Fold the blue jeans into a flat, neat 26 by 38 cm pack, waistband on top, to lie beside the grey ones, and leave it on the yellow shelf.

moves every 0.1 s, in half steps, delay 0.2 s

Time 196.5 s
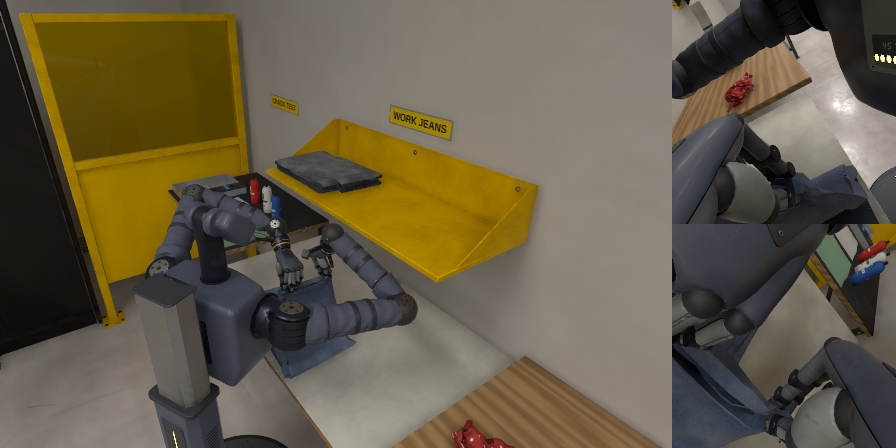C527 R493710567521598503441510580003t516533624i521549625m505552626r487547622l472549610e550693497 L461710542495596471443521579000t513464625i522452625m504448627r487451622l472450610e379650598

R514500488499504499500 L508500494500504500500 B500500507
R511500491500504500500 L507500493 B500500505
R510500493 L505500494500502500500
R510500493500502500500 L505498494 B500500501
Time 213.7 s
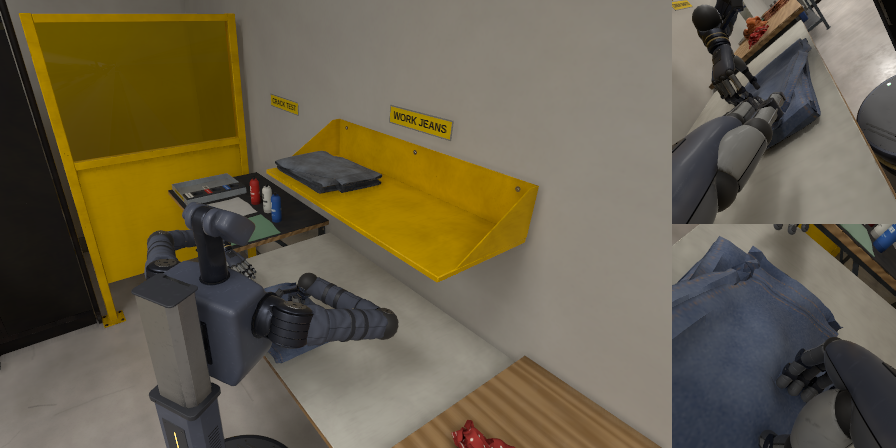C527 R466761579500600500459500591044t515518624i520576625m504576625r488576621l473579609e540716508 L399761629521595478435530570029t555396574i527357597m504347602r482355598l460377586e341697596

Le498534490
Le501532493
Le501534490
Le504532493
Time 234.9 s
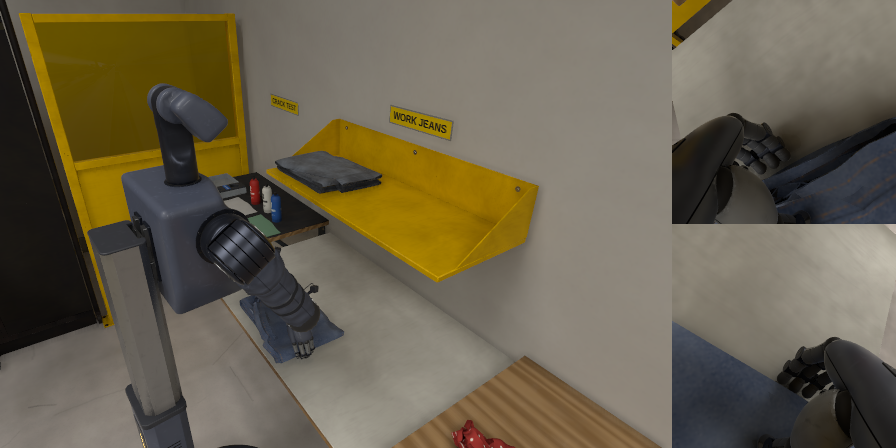C527 R475764537491595530554530421049t515515624i521579625m504579625r488579621l473581609e481679473 L428764612526594478554467422049t515485624i521422625m504422625r488421622l472419610e364673571

R499502504510500507500t500499500i500499500m500498500r500497500l500497500 L503500497488500492500t500497500i500504500m500504500l500504500
R497502503512500508500t500509498i500493499m500498499r500495500l500494500 L501502499488500492500t499499501i500503501m500504501
R496500504512500508500t501520495i499488497m500495498r500495500l500495500 L503502497488500492500t500495500i500502500m500501500r499503500l500504500
R497500503510500507500t502523494i499487497m500494498 L501502496488500492500t501484497i500508499m500504499r499504500l500504500
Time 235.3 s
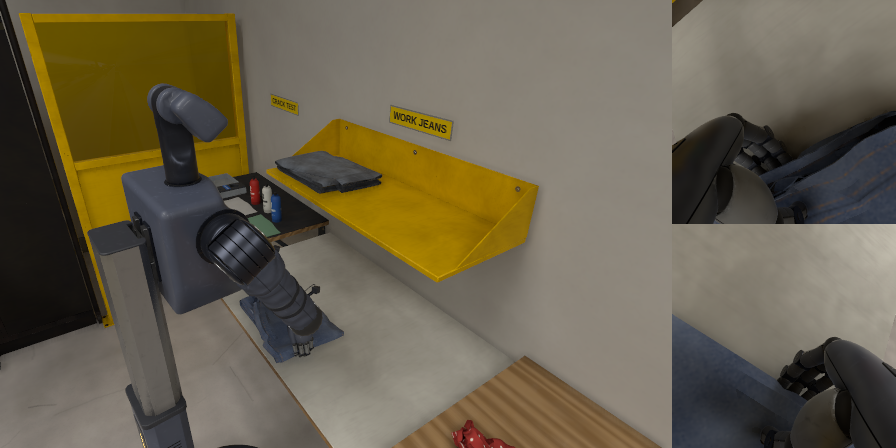C527 R475764538486592536552537423036t515521624i521572626m504573625r488571621l473573609e483679470 L429764611530591471552459425036t515478624i521428625m504427625r488428622l472426609e364673572

R499500501507500504500t501514496i500492498r500496500l500497500 Lt502476493i500513497m500507498r500505500l500504500
Rt500504500i500496500m500497501r500496500l500496500 Lt501483496i500510498l500504500
Rt500499501i500498500m500499501r500496500 Lt500494499i500505499m500504500r500505500l500504500
Rt500498501i500499500r500496500l500496500 Lt500500501i500502500l500504500
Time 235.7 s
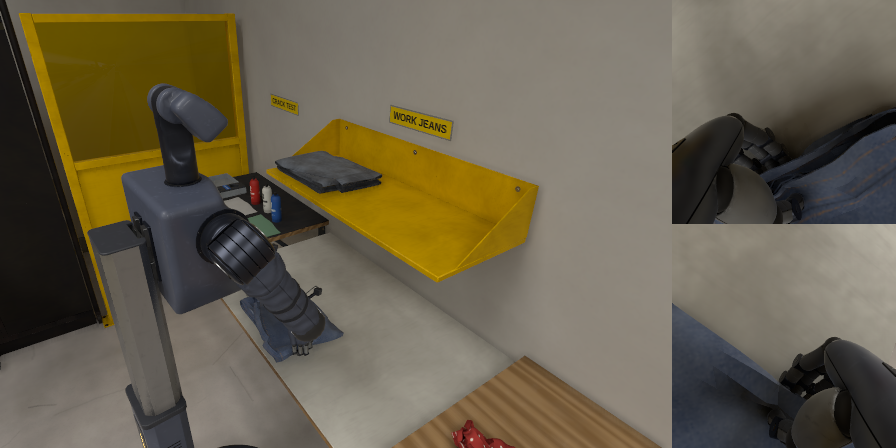C527 R474764539482589542550545426013t516537621i521562624m504567623r488566621l472568609e485680466 L429764610535587464549451429020t516467622i521434625m504431624r487432622l472431609e363672572

Rt500498501i500499500m500499500r500496500l500497500 Lt500501500r500504499
Rt500497501m500500501 Lt500502500i500502500r500504499l500502500
Rt500497501i500500501 Lt499502500i500501500m500501500l500502500
Rl500499500 Lt499502501
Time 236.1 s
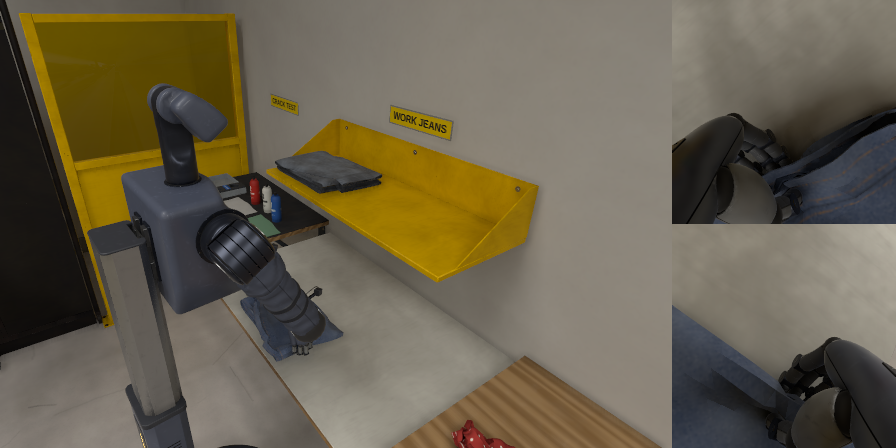C527 R474764539482589542550545426016t516533623i521563624m504566624r488562622l472563610e485681466 L429764611535587464549451428017t516467623i521435625m504434625r487436622l472436609e363672572

Rr500498500l500498500 Lt499502501
Ri500499500m500499500
Lt500501500i500500501
R500502500501500501500t500499501 L501502499499500499500
R500504500504500504500 L501502499497500497500t500501501
R499504501512500508500i500499500r500498500l500499500 L503504497493500493500i500501499r500502500
R497504503516500512500t500501500i500498500m500499500 L503504497485500489500l500501500
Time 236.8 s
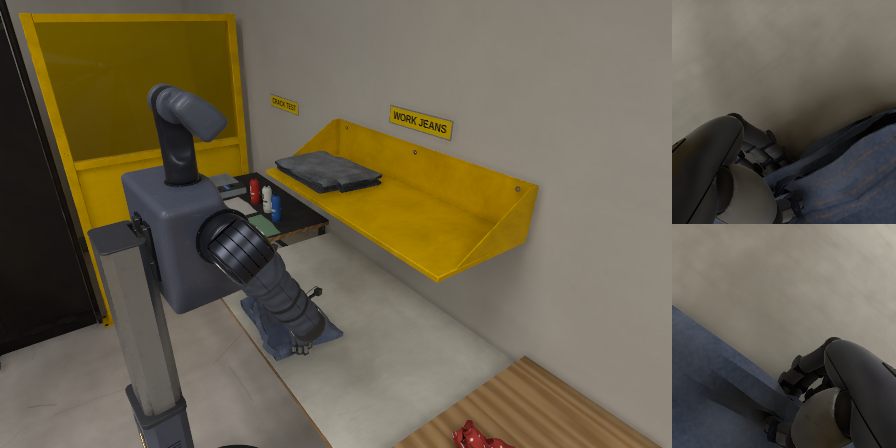C527 R474764539482588543550546427020t515530624i521563625m504565625r488560622l472561610e485681465 L429764610535586463549450429021t516470624i521434626m504435625r487438622l472437609e363672572

R499504501518500513500l500499500 L503504494481500488500
R497502503520500513500r500498499l500499500e519502468 L504502496481500488500i500501500r500502500
R499504501520500513500 L504502496482500487500
R499504501520500513500m500500501l500499500 L504504496484500488500m500500501
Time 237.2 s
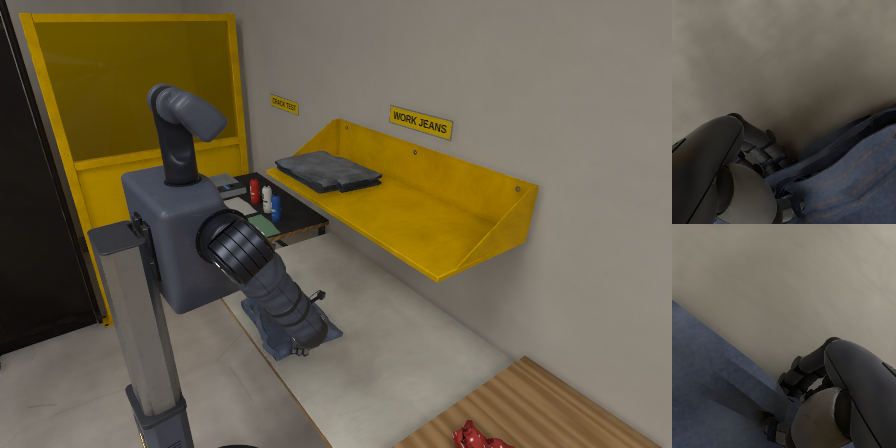C527 R473765540475581553546558433018t515530625i521562626m504563625r488559622l472560610e488682459 L429764609541579455545439435021t516471625i521435625m504435624r487439622l472438609e364672573

R499504501515500511500i500499500m500501501 L504506496488500492500
Rt500502500i500498500r500498500 L504506496493500496500
Rl500499500 Lt500498500i500501500r500501500l501501500
Rm500502501
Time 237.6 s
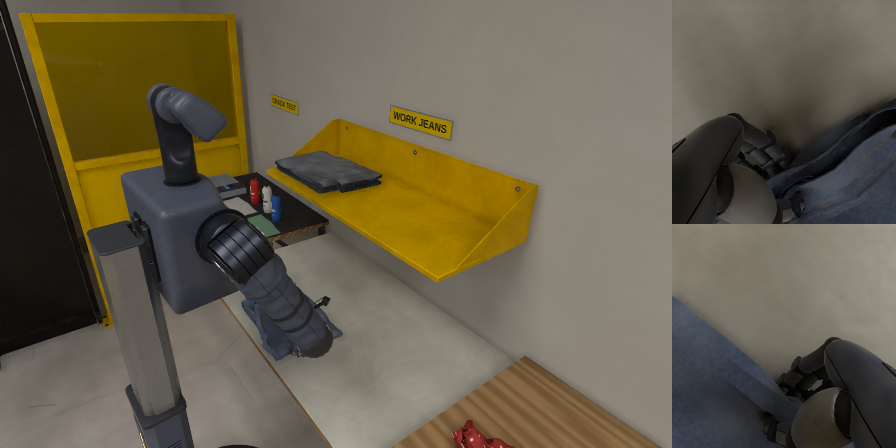C527 R473764540469572562541569440017t515530625i521561626m504561625r488558621l472559610e490682454 L430764609547571448540430441020t515472625i521435625m504438624r487440622l472438609e365672573

Rt500502500i500498500m500501501r500498500l500498500 Lm500498501
Rt500510497i500494498m500499500 Lt500491497i500505499m500501500r500502500l500501500
Rt501520494i500489497m500497499 Lt501481494i500511497m500504499
Rt503529488i499484494m500494498r500498500l500499500 Lt503472489i499515495m500506498
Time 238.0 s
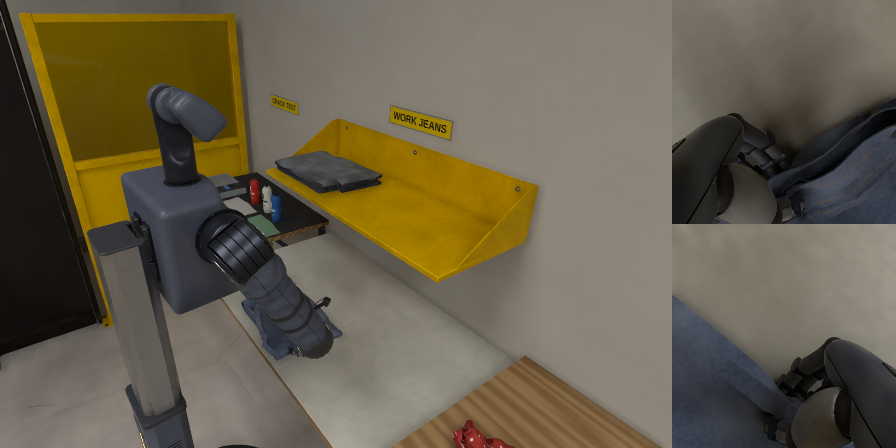C527 R473764540469572562541569440015t515530625i521560626m504560625r488556622l472557610e490682454 L430764609547571447540430441019t515471625i521436625m504438624r487441622l473439609e365672573

Rt503528488i499485494m500494498 L501504496t503473489i499514495m500506498
Ri499484494l500499500 Ll500501500
Rt504527488 Li499514495m500506498r500502500
Rt504528488m501494498r500497500l500498500 Lt503474489m500507498l500502500
Ri500483494
Ri500483493 Li500515495
Rt503529487i499482493m500493497r500497499l500499500 Lt503473488m500507497r501502499l500501500
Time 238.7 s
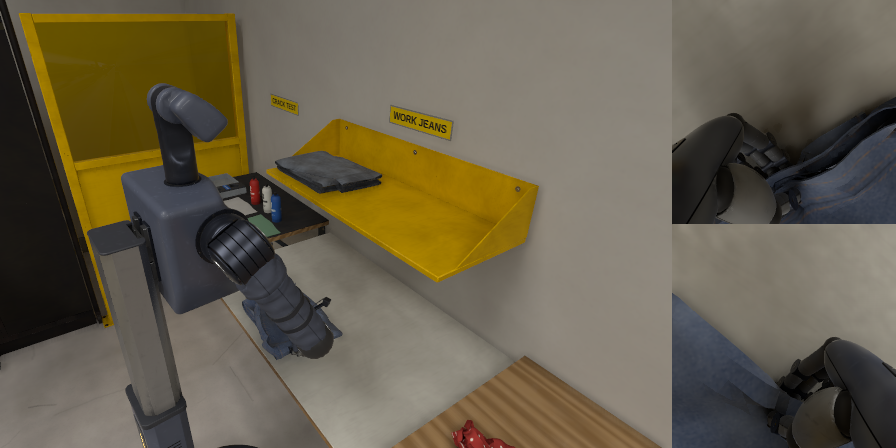C527 R473765540468572562541569440006t515536624i520558625m504557624r487555622l472555610e490682454 L430764609547570447540429442009t515464623i520440624m504440624r487442622l472442609e365672573

Rt503529487
Lm501508497r500503500
Rr501497499l500499500
hold
Ll500501500
Li499515495
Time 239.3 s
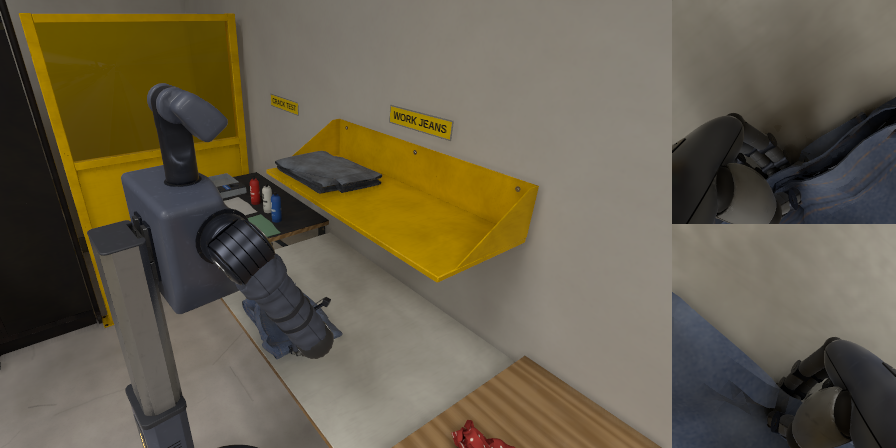C527 R473765540468572562541569440006t515536624i519558626m504557624r487554622l472553610e490682454 L430764609547570447540429442009t515465624i521441625m504441624r487444622l472443609e365672573

R499500501 L501502496t503472488
R499496501501500501500 L501498496
R499492501 L501494496i500516494m500508497
R500488500501500501500 L500490497r501502499
R501482501501500501500i501481493 L500484497499500499500t503472488l500501500
R501478501503500503500 L500478497r500503499e486488509
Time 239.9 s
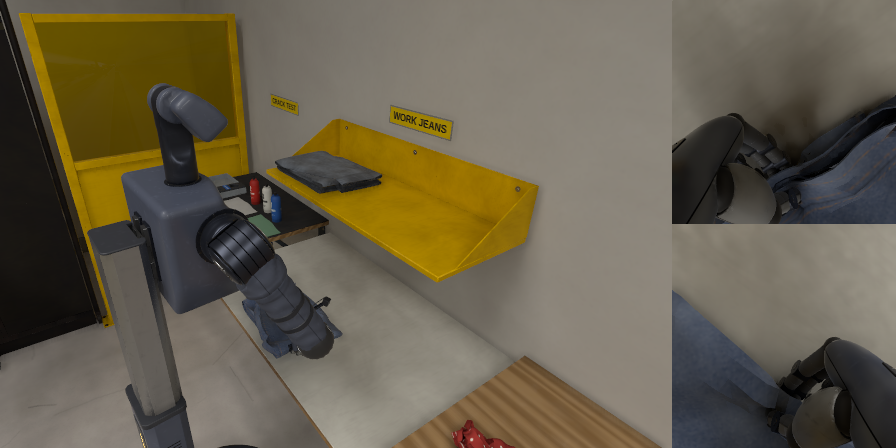C527 R473763540468571562540570441006t515537624i519558626m504557624r487554622l472553610e490682453 L431763609547570447540429442009t515464624i520441625m504441625r487444623l472444609e364672573

R500476500m500493497r500497499 L501476499t503471487
R500476500504500501500t502530487r501495498l500499500 L501476499497500500500
R499476501 L500476497
R500476500501500501500m501493497r501495498 L501474499497500497500
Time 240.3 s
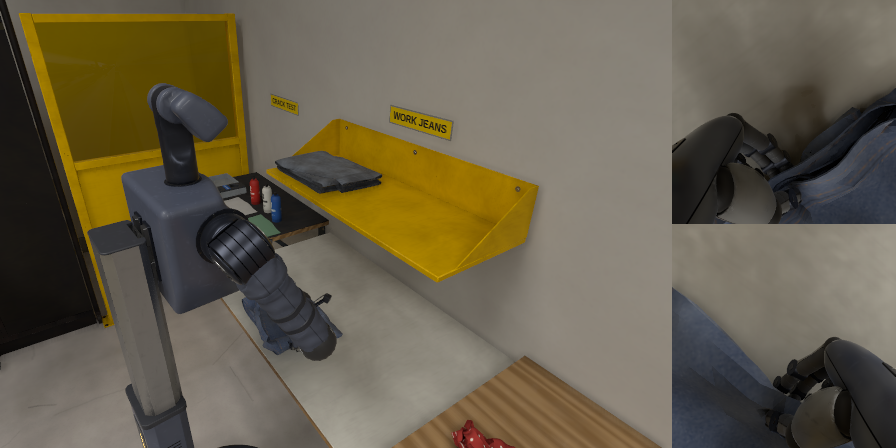C527 R473759541467570563539571442006t517536624i525556626m504557624r487554622l472553610e492682451 L431759608547570446540429442009t515464624i521441625m504441625r487444622l472445609e361670574

R500474500501500501500 L500474500
R500474500503500503500t502531486 L500474500499500499500
R499476501e498502490 L500476497499500499500m500509497
R499476501e493506490 L501474499497500497500
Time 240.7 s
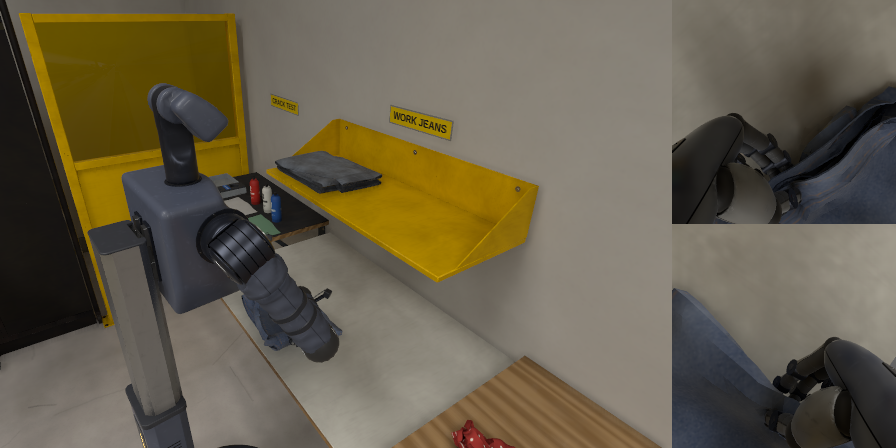C527 R473754541467569565539572443005t517536624i525556626m504556625r488553622l472552610e493681450 L431754608548569445539427443008t515464624i521440625m504441625r487444622l472445609e359668575

R497478500501500501500m500492497e493506490 L500476500
R500480500e493506490 L499480501499500499500i499517493r501503499
R500484500e491506492 L500484500
R500488500503500500500i495481492l500499500e490506493 L500488500l500501500
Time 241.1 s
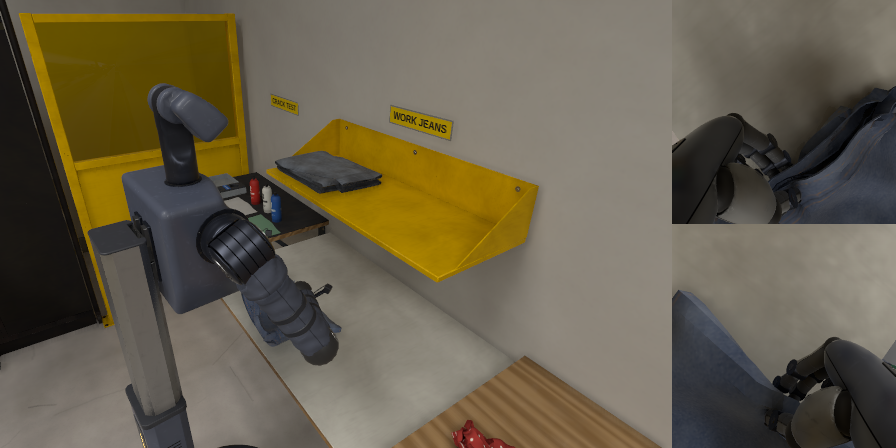C527 R473749541466567565538574444005t518536624i525557626m504556625r488553622l472552610e493682448 L431749608549567444538426444008t515464624i521440625m503441625r487444622l472445609e357666576

R500492500e491504495 L500492500
R501496499e494502497 L499496499499500499500
Rr500496498
hold
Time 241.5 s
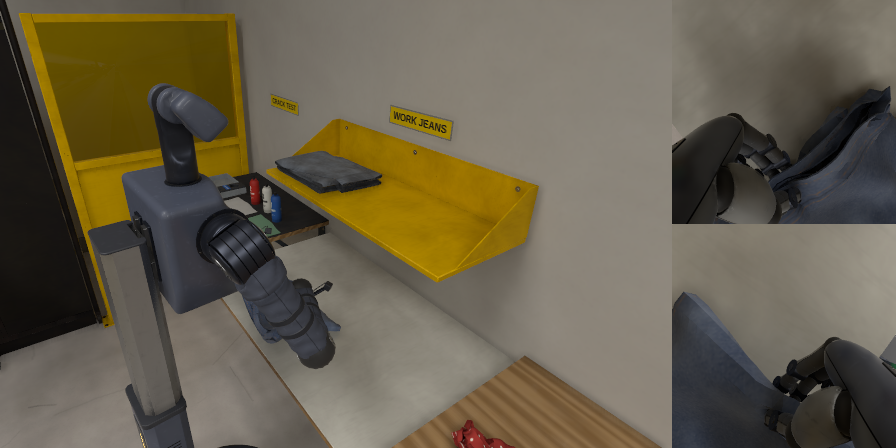C527 R473746542465567566538574445005t517536624i525557626m504556625r488552622l472552610e490683446 L431746608549567444538426445008t515464624i520440625m503441625r487445622l472446609e356665577

L500498500
Rr501496498
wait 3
R501494499 L499494501
R503490500 L501488501
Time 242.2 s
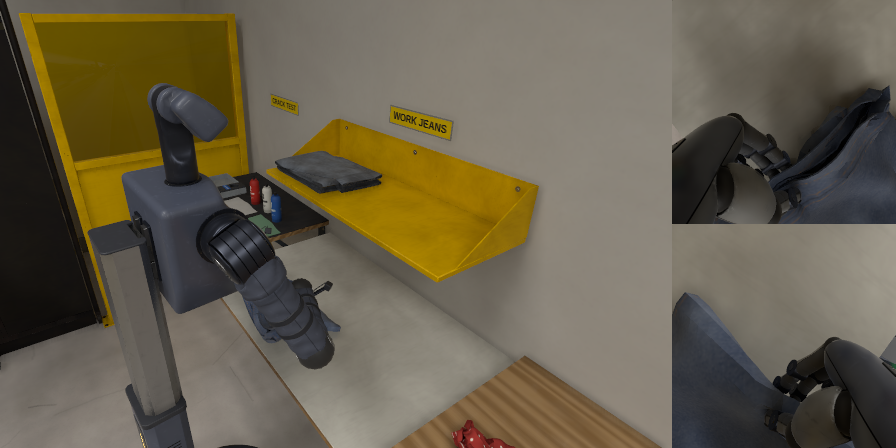C527 R473746542466567566538574445005t518536624i525557626m503556625r487552622l472551610e490684446 L431746608549566444538425445008t515464624i520441625m503441625r487445622l472446609e356665577

R504484501501500501500 L503482503
R504478501e496504496 L504478504499500499500
R506474503501500501500e487508493 L504472504
R506470503 L504468504499500499500
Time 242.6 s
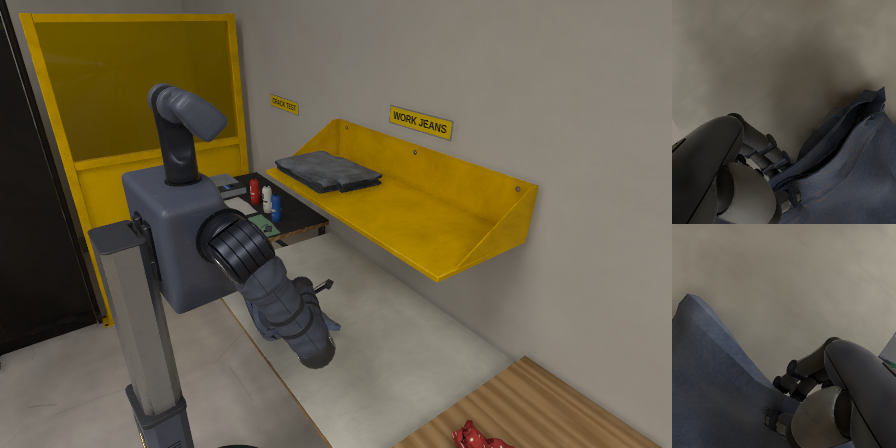C527 R474743542465566567537575445005t518536624i525557626m504556625r488552621l472551610e490684446 L432743608549566443538425445008t515464624i520440625m503441625r487445622l472446609e355664577

R507468504503500500500 L506466505497500497500
R509466502504500501500 L507466507
R509468502 L507466507499500499500
R509468502e497500500 L506466505499500499500
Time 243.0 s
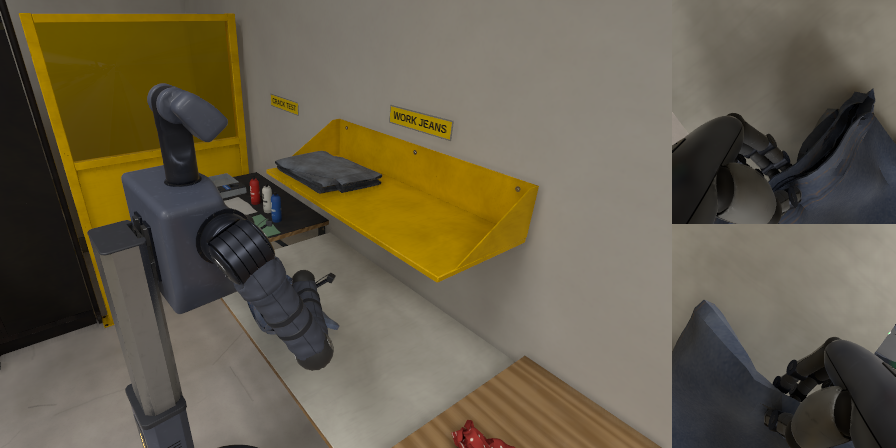C527 R474738543465565567537576446005t518536624i525557626m504556625r488552621l472551610e490684446 L433738609550565442537424446008t515463624i520440625m503441625r487445622l472446609e355663579

R510468501e487506499 L509468502
R510468495e493504496 L510468498
R512470492 L511470497
R517470491 L514470494
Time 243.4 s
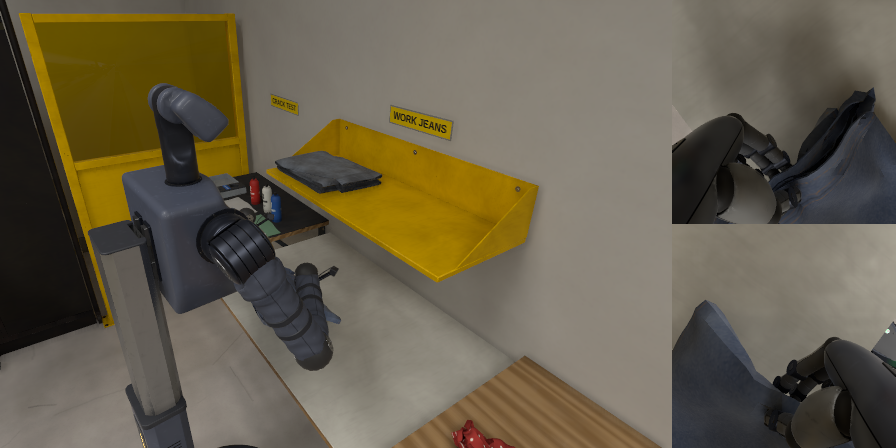C527 R476731544464564568537576447005t518536624i525557626m504556625r488552621l472551610e489684446 L435731610550564442536423447008t515463624i520440625m503441625r487445622l472446609e354661580

R518472489 L517470491
R517474488 L515472490
R514476488 L512476490
R512480490 L511480491
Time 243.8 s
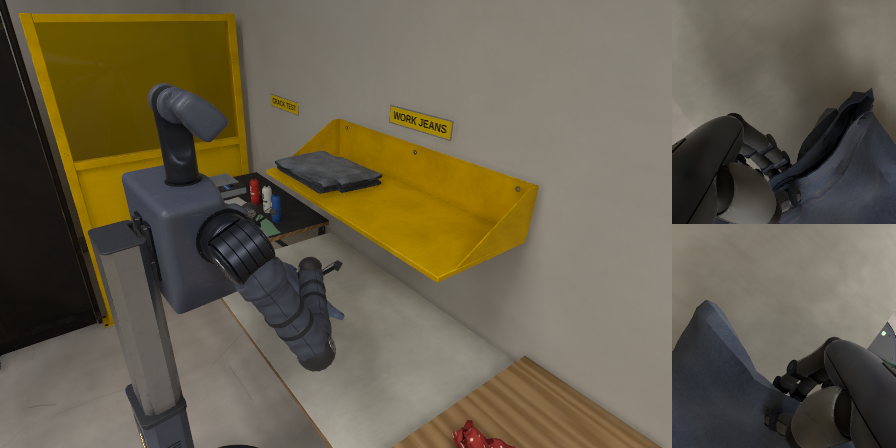C527 R480725542464564568537576447005t518536624i525557626m504556625r488552621l472551610e491684444 L439725608550564442536424447008t515463624i520440625m503441625r487445622l472446609e355659582

R511484491 L508484494
R508488494 L506488497
R504494496 L503494497
hold
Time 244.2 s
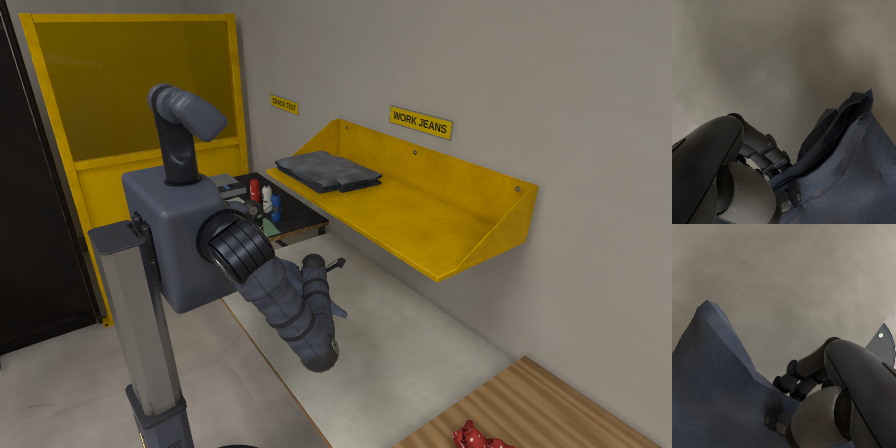C527 R482721540464564568537576447005t518536624i525557626m504556625r488552621l472551610e493683443 L441722606550564442536424447008t515463624i520440625m503441625r487445622l472446609e355659582

hold
hold
hold
hold
hold
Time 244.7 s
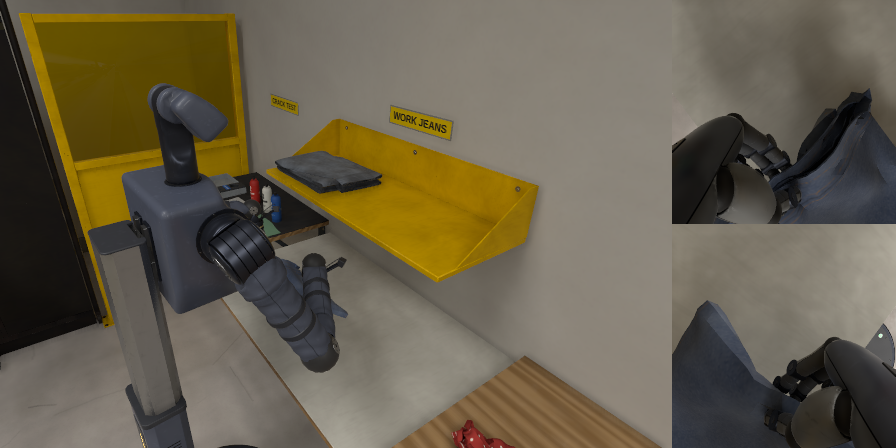C527 R482721540464564568537576447005t518536624i525557626m504556625r488552621l472551610e493683443 L441722606550564442536423447008t515463624i520440625m503441625r487445622l472446609e355659582

hold
R500496497 L497494500
R500486497e504486498 L497484500e499484504
R500470497e504468498 L499470501e500466503
R501456499e501458499 L499456501e501456501
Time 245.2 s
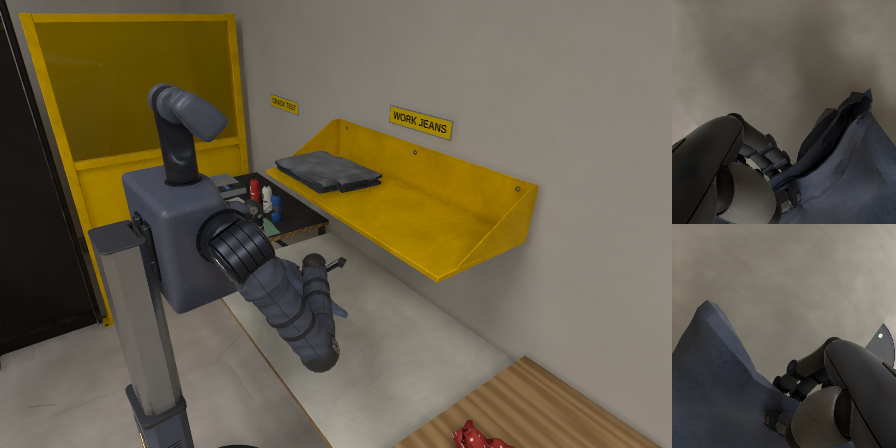C527 R482721540464564568536576447005t518536624i525557626m504556625r488552621l472551610e494682443 L441721606550564442536423447008t515463624i520440625m503441625r487445622l472446609e355658582

R500452497e501456499 L499450499e499456501
R500456497e500458497 L499454499e500458500
R500468497e500466497 L499468501e501466501
Re500484497 L499486501
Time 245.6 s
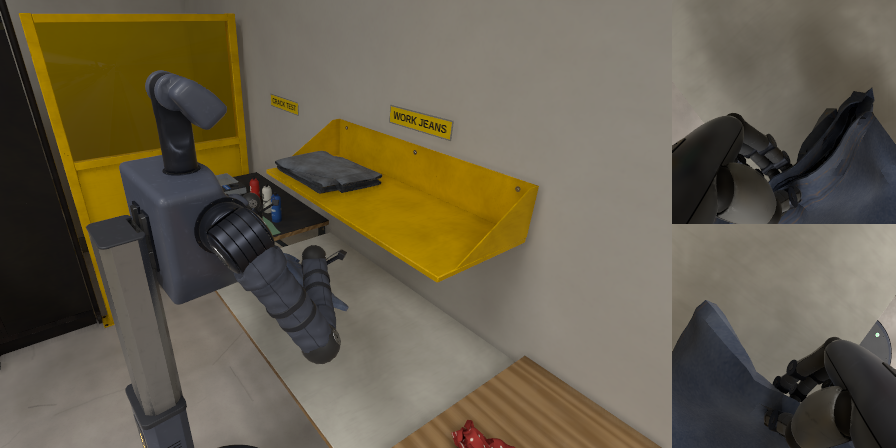C527 R482713540464564568536576447005t518536624i525557626m504556625r488552621l472551610e494675443 L441713606550564442536423447008t515463624i520440625m503441625r487445622l472446609e355651583

R500496497
hold
R501496499
L499496499
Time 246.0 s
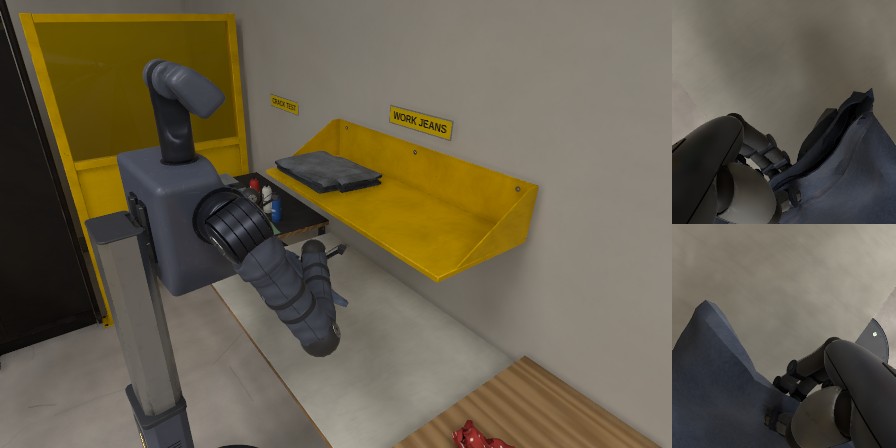C527 R482710540464564568537576447005t518536624i525557626m504556625r488552621l472551610e494670443 L441710606550564442536423447008t515463624i520440625m503441625r487445622l472446609e355647583

hold
hold
hold
hold
hold
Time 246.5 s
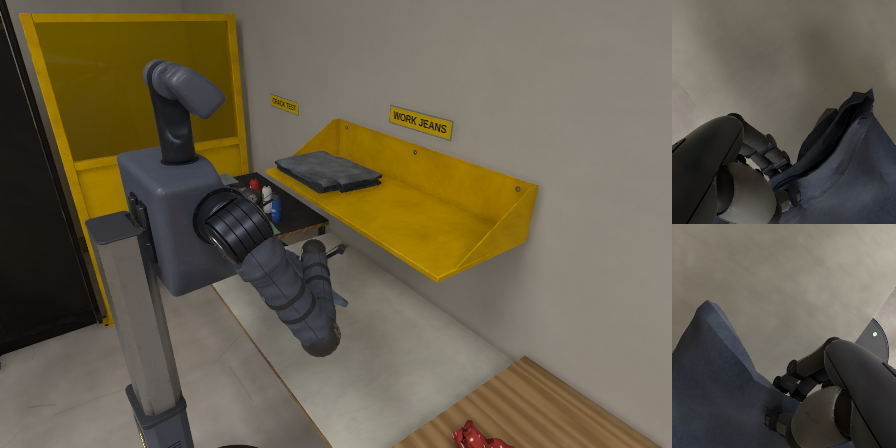C527 R482709540464564568537576447005t518536624i525557626m504556625r488552621l472551610e494670443 L441710606550564442536423447008t515463624i520440625m503441625r487445622l472446609e355647583

hold
hold
R502496491 L503496494
R506494484501500501500 L505494488
R512494475 L509492478499500499500
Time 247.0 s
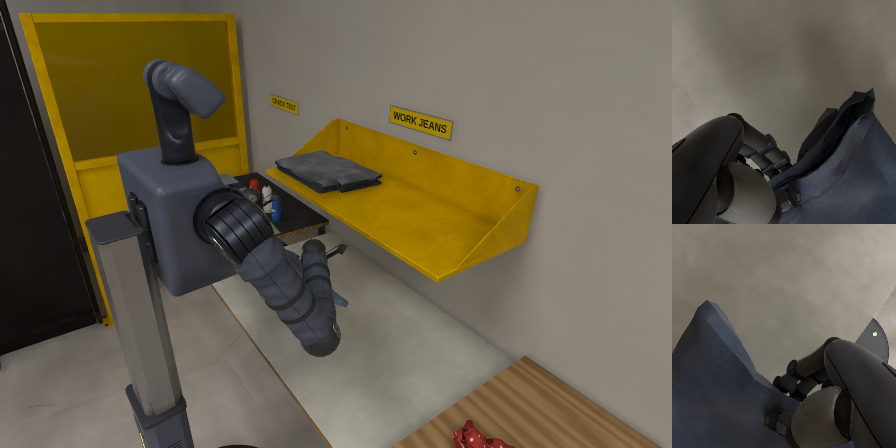C527 R482709540464564568537576447005t518536624i525557626m504556625r488552621l472551610e494670443 L441710606550564442536423447008t515463624i520440625m503441625r487445622l472446609e355647583

R516492471 L512490473
R517490464 L516488465
R520486458503500500500 L518484460499500499500
R524482451 L521480454
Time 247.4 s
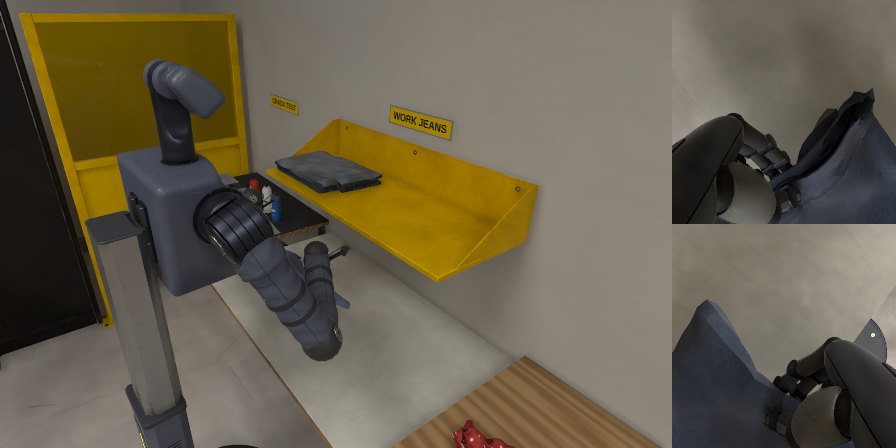C527 R484709536464564568536577447005t518536624i525557626m504556625r488552621l472551610e495670438 L443709602550564442536423447008t515463624i520440625m503441625r487445622l472446609e355647582

R528478447501500501500 L525478450497500500500
R528476444503500503500e520480443 L528474447496500499500
R529474445e522476441 L526472448
R528470447 L525470450
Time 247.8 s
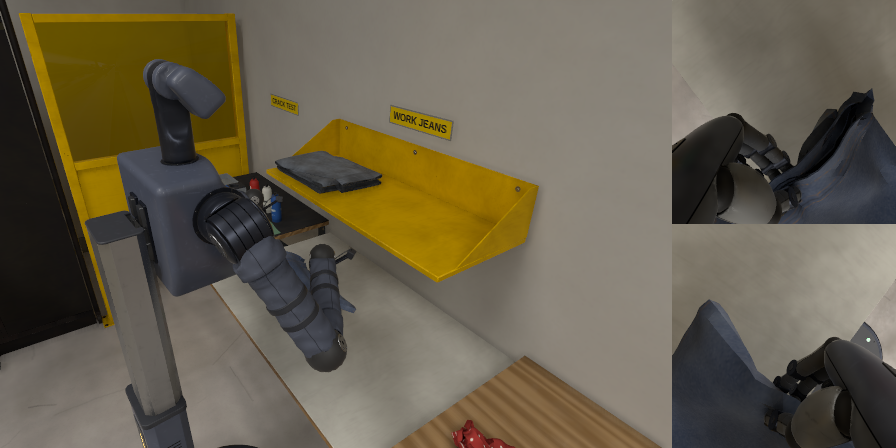C527 R489705527463563569536578448005t518536624i525557626m504555625r488552621l472551610e498668428 L448705593551563441536422448008t515463624i520440625m503441625r487445622l472446609e356649581

R526470448501500501500 L525468450499500499500
R525468450 L525466452
R526466451 L525464452
R525464452 L525462452
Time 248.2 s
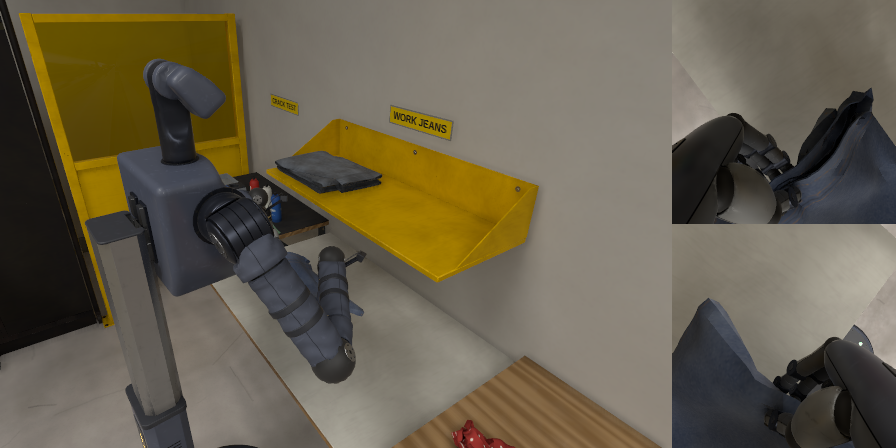C527 R496699514463561570535579449005t518536624i525557626m504555625r488552621l472551610e502662414 L454698580551562440535421449008t515463624i520440625m503441625r487445622l472446609e360652580

R525462452 L525460455
R525458455 L524458457
R524456457 L521456460
R521452460 L520452461
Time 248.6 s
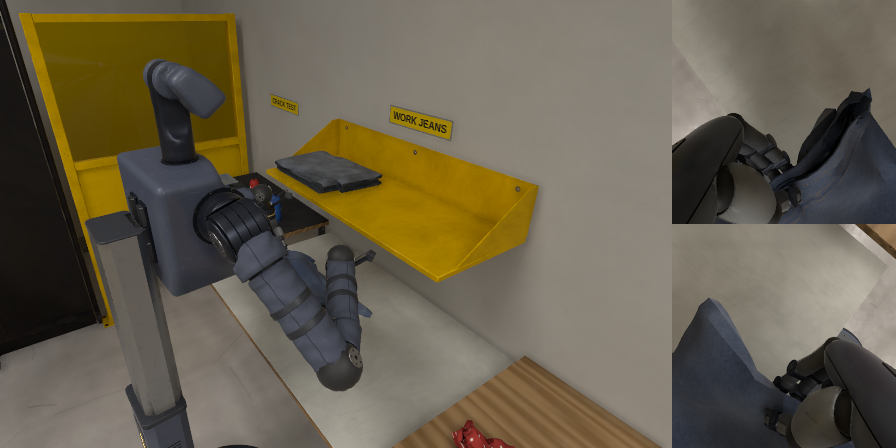C527 R501692505463561570535579449005t518536624i525557626m504555625r488552621l472551610e505657406 L459692571551562440535421449008t515463624i520440625m503441625r487445622l472446609e364654580

R518450462e520458464 L518448465
R517446470 L516444471
R515440475 L513442477
R511438480 L511438483e529474530
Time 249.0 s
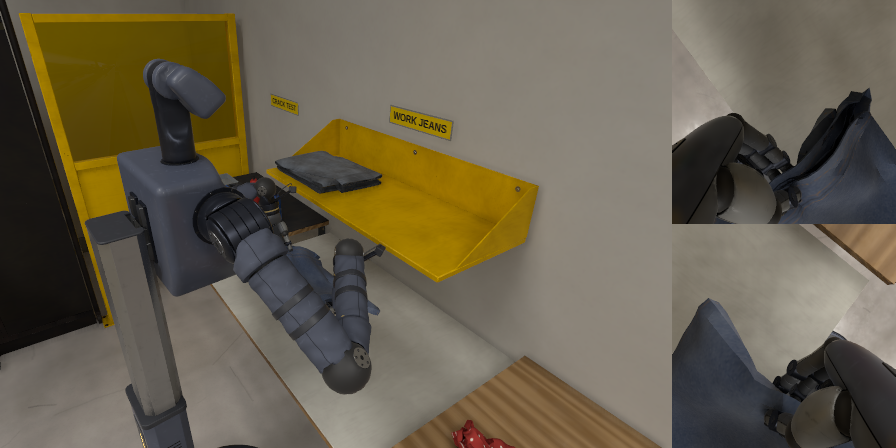C527 R506681495463561570535579449005t518536624i525557626m504555625r488552621l472551610e509647397 L465680562551562440535421449008t515463624i520440625m503441625r487445622l472446609e374656581

R509438484 L507436487e524454544
R507436487 L504436490e522446547
R505436488 L504436490e523446543
R505436488 L504436490e524450536
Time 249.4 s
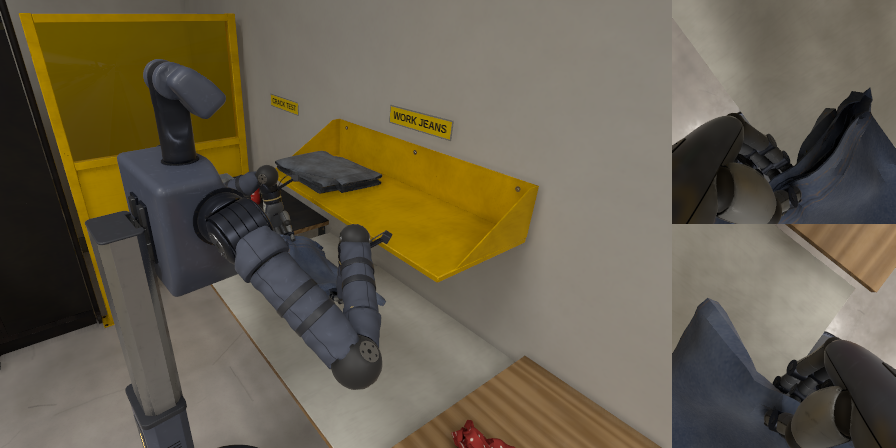C527 R508669492463561570535579449005t518536624i525557626m504555625r488552621l472551610e512642395 L467669558551562440535421449008t515463624i520440625m503441625r487445622l472446609e379651586

R505436488 L504434490499500499500e523448535
R504436490e523470505 L503434494e521440536
R504436493e528450499 L501434496e518434536
R503434494e531436496 L501434496e517430532
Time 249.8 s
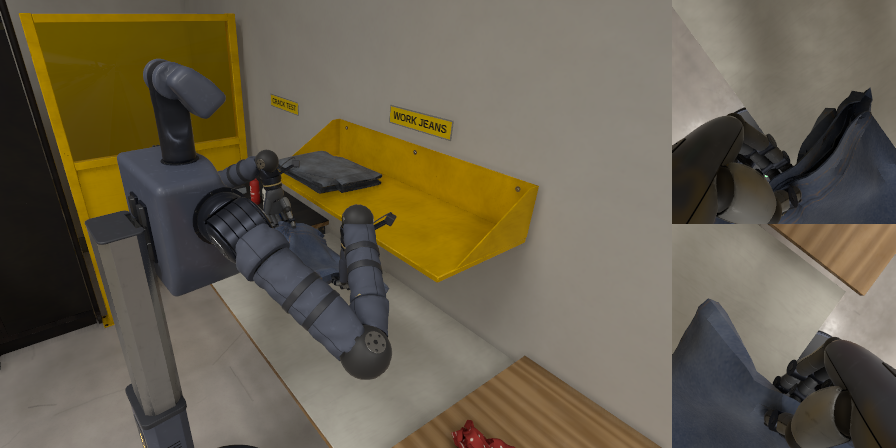C527 R509656490463561570535579449005t518536624i525557626m504555625r488552621l472551610e516637396 L468656556552561440535421449008t515463624i520440625m503441625r487445622l472446609e384640594

R503434494e528434496 L501434499e514428529
R503434494e524436498 L501432499e512428525
R504434496e520440499 L501432499e516436518
R503434497e518442501 L501434499e512438514
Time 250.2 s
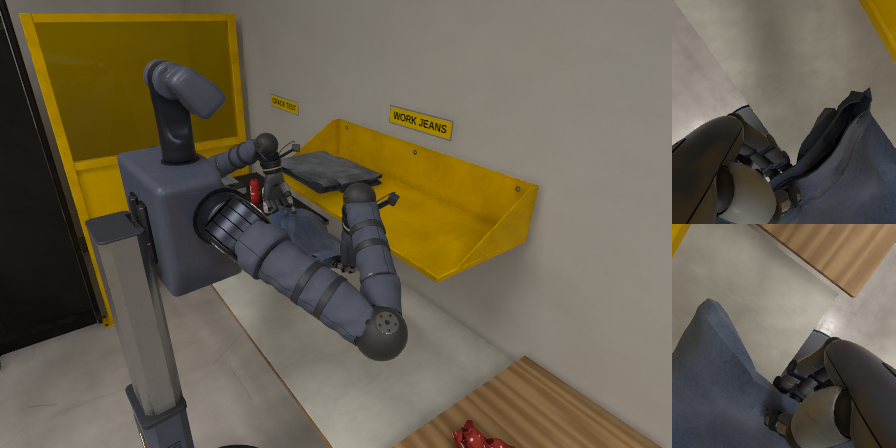C527 R510642488463562569535579449005t518536624i525557626m504555625r488552621l472551610e523626396 L469642555552561440535421449008t515463624i520440625m503441625r487445622l472446609e388626601

R503436497e516446504 L501436499e508434512
R503442497e513454504 L500440500e502436510
R501448499e510462507 L499446501e502444507
R501456499e507468504 L500456503e500452506
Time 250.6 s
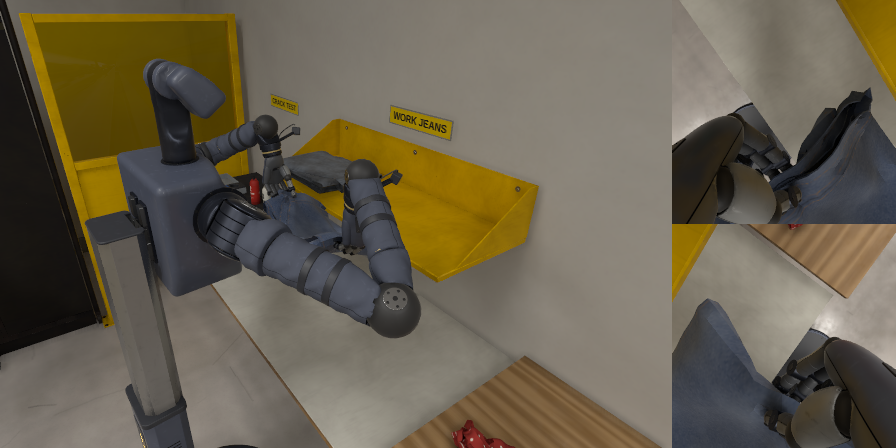C527 R511627488463561570535579449005t518536624i525557626m504555625r488552621l472551610e528611397 L469627554552561440535421449008t515463624i520440625m503441625r487445622l472446609e391609605

R501464499e506470503 L500464503e503466500
R501472499e503476500 L499472501e503476500
R501480499e501484499 L500478500e500480500
Re500494500 L499488501e497484503
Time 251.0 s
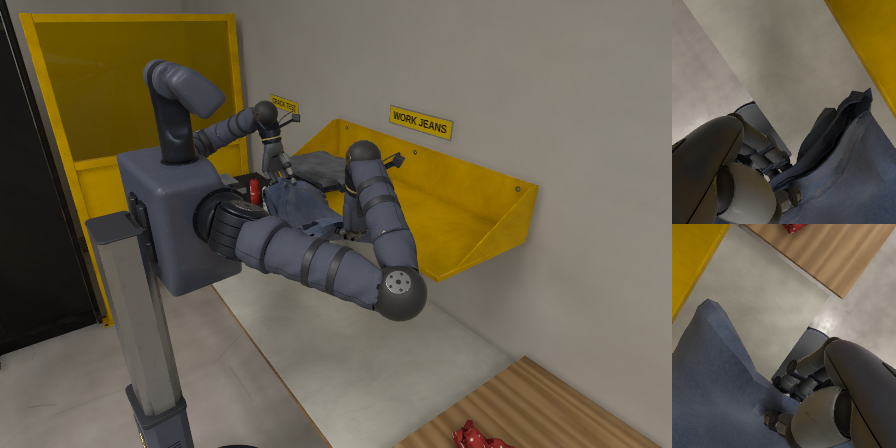C527 R511619488462561569535579449005t518536624i525557626m504555625r488552621l472551610e529606398 L470619555552561440535421449008t515463624i520440625m503441625r487445622l472446609e391602606

R499496499 Le497496500
hold
hold
hold
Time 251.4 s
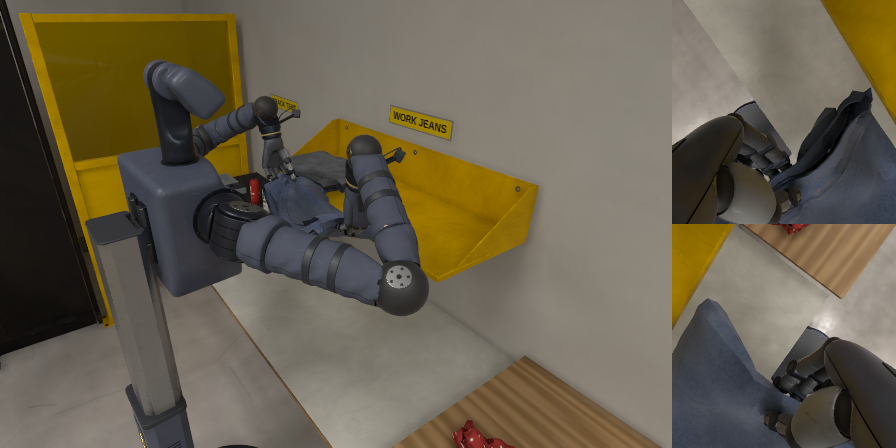C527 R511617488462561570535579449005t518536624i525557626m504555625r488552621l472551610e529604399 L470616555552561440535421449008t515463624i520440625m503441625r487445622l472446609e391599606

hold
hold
hold
hold
hold
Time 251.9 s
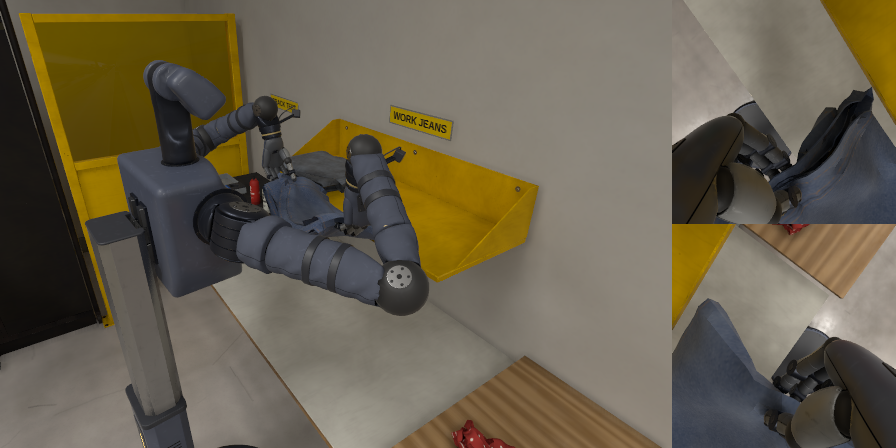C527 R511617488462561570535579449005t518536624i525557626m504555625r488552621l472551610e529604399 L470616555552561440535421450008t515463624i520440625m503441625r487445622l472446609e391600606

hold
hold
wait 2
B503500500
B514500498
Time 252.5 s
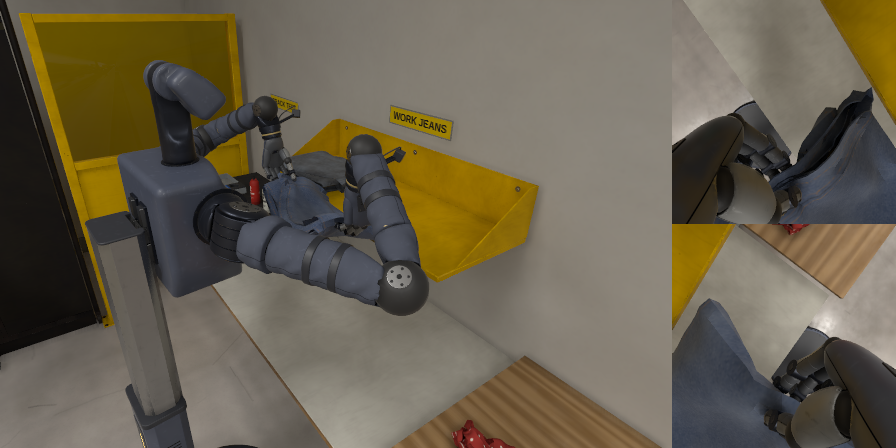C527 R511617488462561570535579449005t518536624i525557626m504555625r488552621l472551610e529604399 L470616555552561440535421450008t515463624i520440625m503441625r487445622l472446609e391600606

B529500496
B543500495
B551500494
B552500493
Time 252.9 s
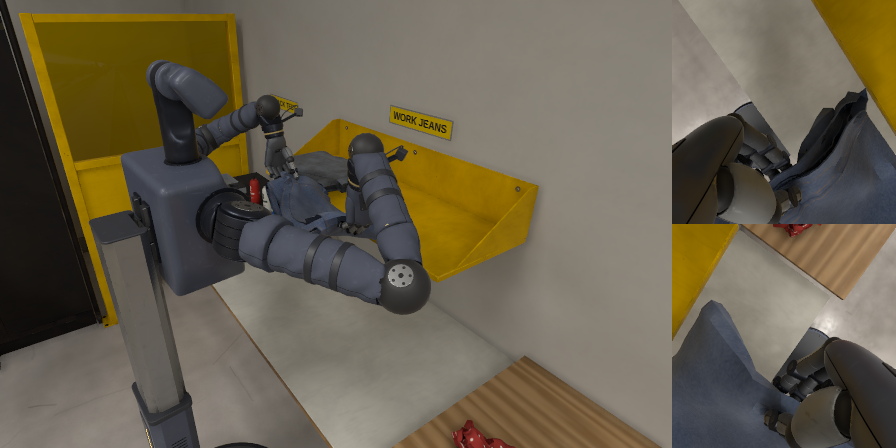C527 R514616489464561570535579449005t518536624i525557626m504555625r488551621l472551610e533604401 L473615556551561440534421449008t516463624i520440625m503441625r487445622l472446609e397600610

B547500494
B536500495
B520500497
hold
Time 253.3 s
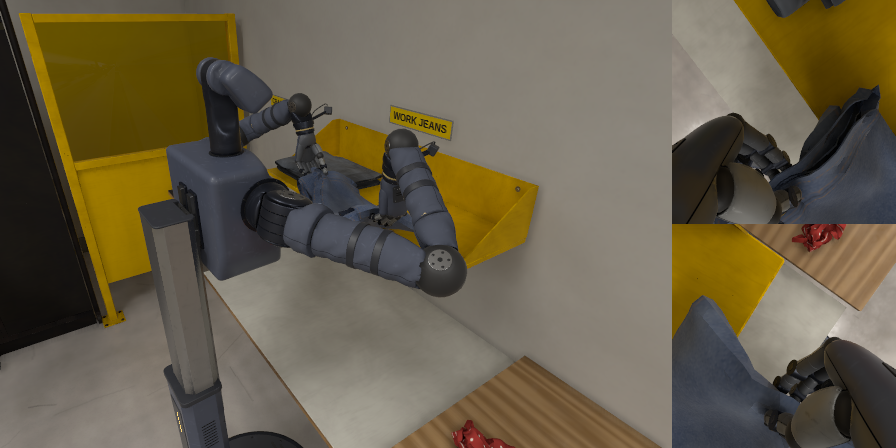C527 R535617503464561570533579448005t518536624i525557626m504555625r488551621l472551610e549605412 L496617571550561438534421449008t516463624i520440625m503441625r487445622l472446609e417600623

hold
hold
hold
hold
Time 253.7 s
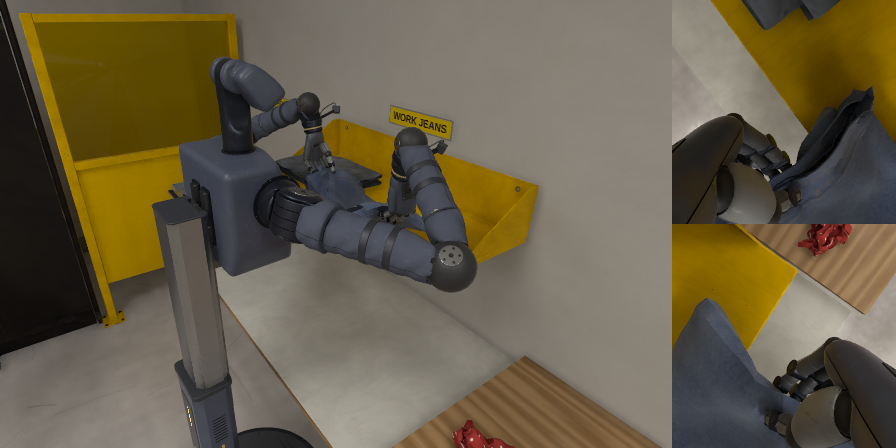C527 R538617505465561571533579448005t518536624i525557626m504555625r488551621l472551610e553604415 L499616573550561438533421448008t516463624i520440625m503441625r487445622l472446609e421599626

hold
hold
hold
hold
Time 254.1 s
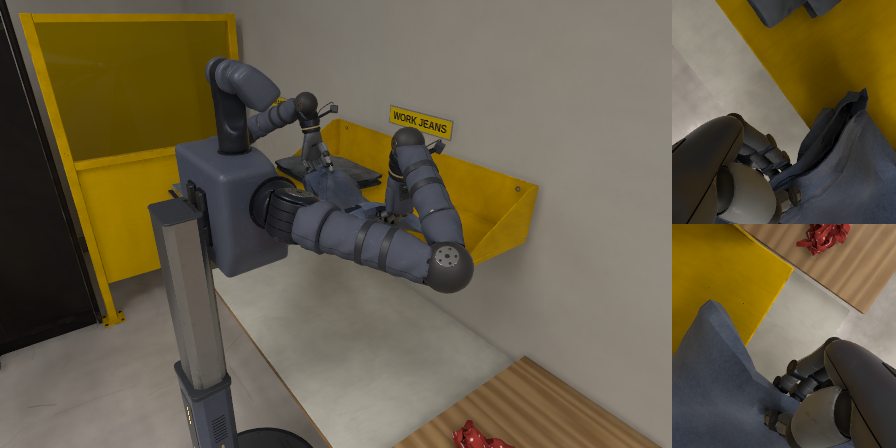C527 R538617505465561571533579448005t518536624i525557626m504555625r488551621l472551610e553605415 L499617573549561438533421449008t516463624i520440625m503441625r487445622l472446609e422600626

hold
R500500500 L500500500
hold
L503500503
